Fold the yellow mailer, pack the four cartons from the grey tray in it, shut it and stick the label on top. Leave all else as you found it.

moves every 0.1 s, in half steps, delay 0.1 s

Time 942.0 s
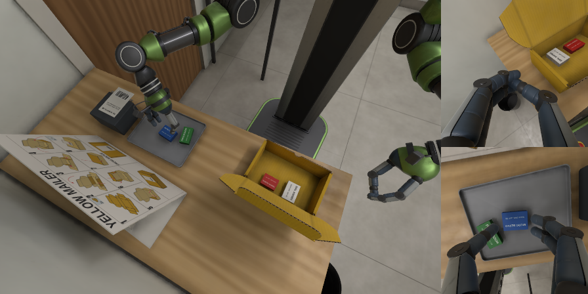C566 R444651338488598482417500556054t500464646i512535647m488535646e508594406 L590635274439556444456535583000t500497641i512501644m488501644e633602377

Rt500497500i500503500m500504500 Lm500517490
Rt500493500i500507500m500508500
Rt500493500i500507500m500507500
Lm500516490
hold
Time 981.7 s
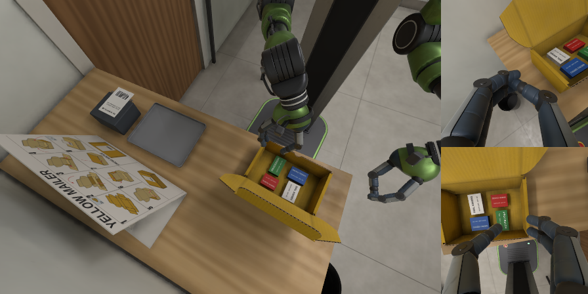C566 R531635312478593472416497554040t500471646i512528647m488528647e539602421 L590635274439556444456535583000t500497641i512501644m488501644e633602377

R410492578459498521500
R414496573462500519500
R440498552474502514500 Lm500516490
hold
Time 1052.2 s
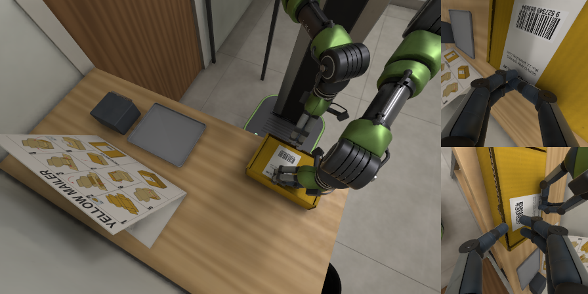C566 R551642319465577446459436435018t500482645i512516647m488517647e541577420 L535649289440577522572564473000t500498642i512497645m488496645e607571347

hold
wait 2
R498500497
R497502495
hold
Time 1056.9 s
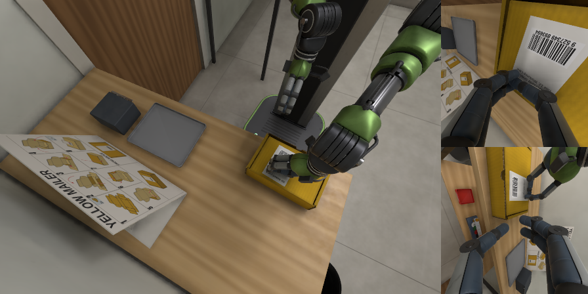C566 R543634341468557424478418447017t500482645i512517647m488517647e531577455 L532647297441578522573563472000t500499643i512500646m488498646e608574352

Lt500506502i500496500m500498500
hold
Lt500501500i500501499m500502499
Lt500499500i500503499m500504499
R502500503 Lt500498499i500504498m500505498
R505498504 Lt500498499m500505498
Lt500500501i500501499m500503498
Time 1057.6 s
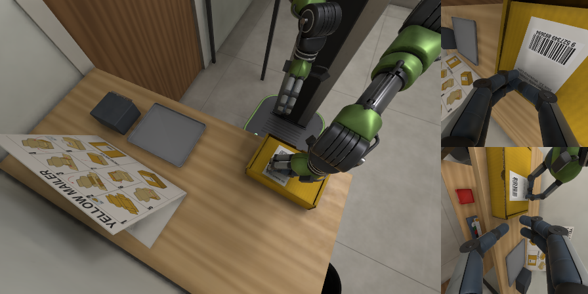C566 R543634341468557424478418447017t500482645i512517647m488517647e531577455 L532647297441578522573563472000t500499642i512500645m488498646e609574353

R502498503 Lt500499500i500502499m500504498
hold
Li500502499m500503499
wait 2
Lm500504498
hold
Rt500499500i500502500m500502500 Li500503499
R483484518498496501500t500490500i500510500m500510500 L524484489t500503501i500498500m500500499
R459466540494490502500t500482500i500518500m500518500 L556464476t500516503i500487502m500488501
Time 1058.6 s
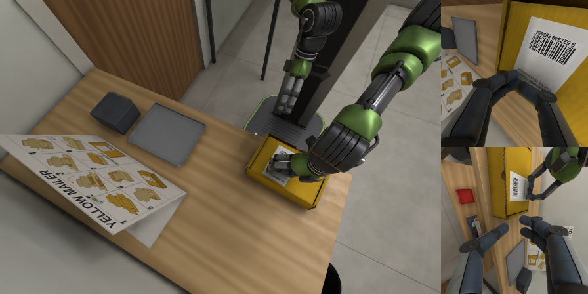C566 R543634341468557424478418447018t500482645i512517647m488517647e530577455 L532647297441578522573563472000t500499643i512499645m488497646e609574353

R447454554492488503500 L584448467t500527503i500477501m500478501
R451456553492488503500m500510500 L596446469t500526503i500479501m500476501
R467468538495492503500 L602448470500498500500t500521502i500480501
R481484519497496502500t500499500 L606454472501494502500
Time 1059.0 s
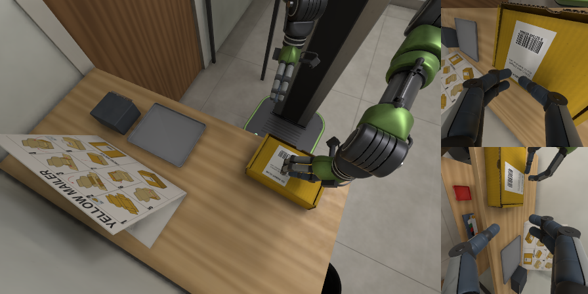C566 R536627349472554421482416449051t500465646i512533647m488533647e530573468 L545640292441578522573563472020t500520645i512483646m488481647e614575355

L608458476502486506500
L610462482502474511500
L611464488503464515500i500499500
L611466495502454518500
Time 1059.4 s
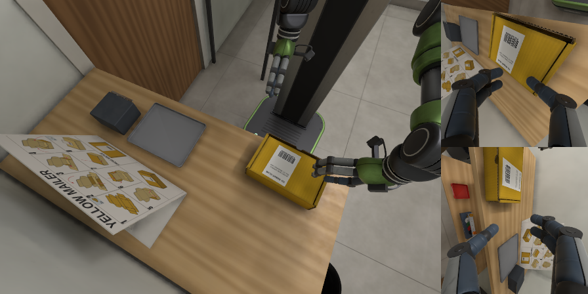C566 R533625351474553419483415450053t500464646i512535647m488534647e531572472 L564632287437576518572566479039t500529646i512472647m488472646e622577360

L606470503501450521500
L601476506501448521500
L573484506501460516500
L538492504501478509500
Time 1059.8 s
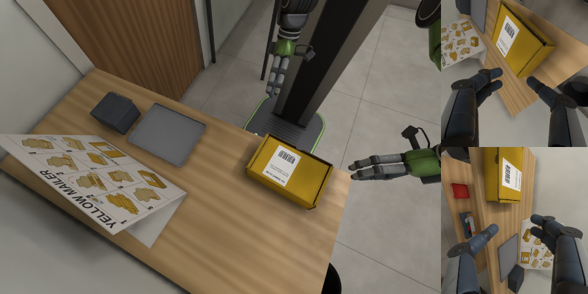C566 R533625351473553419484415450053t500464646i512535647m488534647e531572472 L583626286426567498567574501040t500529646i512472647m488472646e629579372

hold
hold
L500500500
hold
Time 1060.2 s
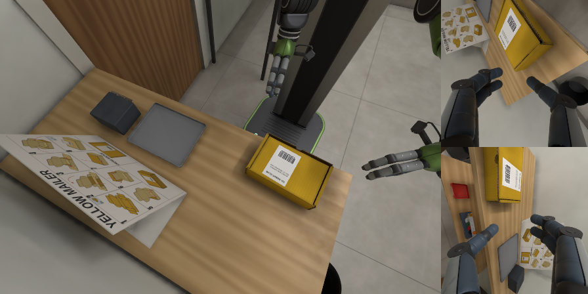C566 R533625351473553419483415450053t500464646i512535647m488534647e531572472 L588625286424564491564577507040t500529646i512472647m488472646e629579376

hold
hold
hold
hold
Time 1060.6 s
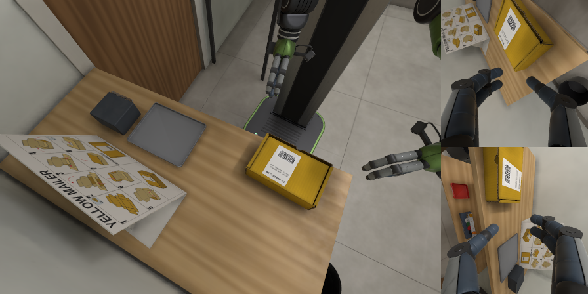C566 R533625351473553419483415450053t500464646i512535647m488534647e531572472 L588625286424564491564577507040t500529646i512472647m488472646e629579375

hold
hold
hold
hold
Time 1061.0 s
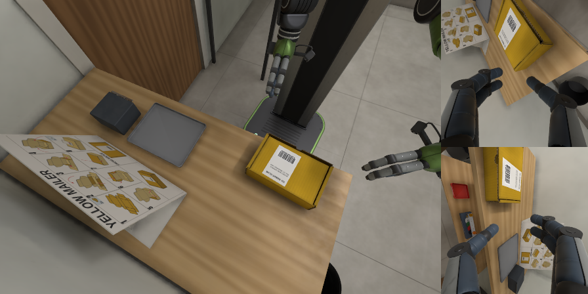C566 R533625351473553419483415450053t500464646i512535647m488534647e531572472 L588625286424564491564577507040t500529646i512472647m488472646e629579375

hold
hold
hold
hold
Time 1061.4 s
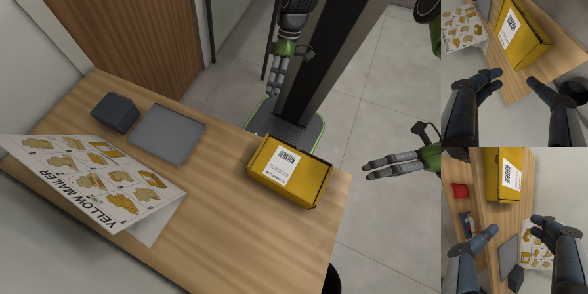C566 R533625351473553419483415450053t500464646i512535647m488534647e531572472 L588625286424564491564577507040t500529646i512472647m488472646e629579375

done
